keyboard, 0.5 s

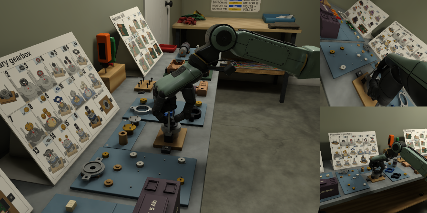R 31 383 730, -5 100 -2, -97 -6 -25, 0, tips 22 41 129, 25 67 131, 8 54 75, -13 51 67. Camera 437, 0 42 91, 100 0 0

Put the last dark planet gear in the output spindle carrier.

> f3 x1 thumb 0 -2 1 index -1 3 1
